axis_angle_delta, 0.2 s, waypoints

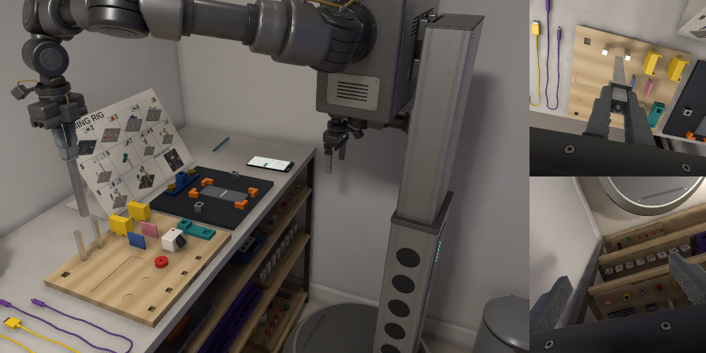R 226 -221 27, 0 0 -100, 0 100 0, 110. L 575 527 303, -1 2 -100, 11 -99 -2, 15. Base. Camera -258 1043 703, 46 -75 -48, -86 -51 -2

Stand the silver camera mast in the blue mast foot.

right position: 0.0 0.0 0.0
left position: 0.7 -6.0 -0.4; rotation: -0.65 -0.76 -0.02 1.0; gripper: 0.0
base: 0.0 0.0 0.0
